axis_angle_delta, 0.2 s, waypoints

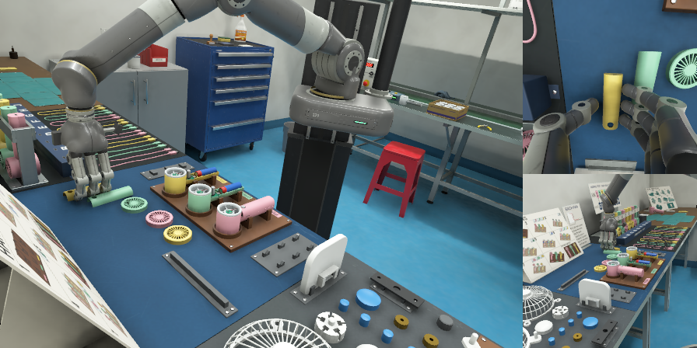R 433 -574 24, 0 -1 -100, 58 81 -1, 38, tips 0 -32 175, 30 29 178, 0 30 178, -30 29 178. Base. Camera 1206 -51 502, -90 -10 -42, -16 98 12

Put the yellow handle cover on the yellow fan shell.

position: 0.0 0.1 -0.3; rotation: -0.51 -0.86 0.07 0.1; gripper: 3.8; thumb: 0.0 0.0 0.0; index: 0.0 0.1 0.0; middle: 0.0 0.0 0.0; ring: 0.0 0.1 0.0
base: 0.0 0.0 0.0
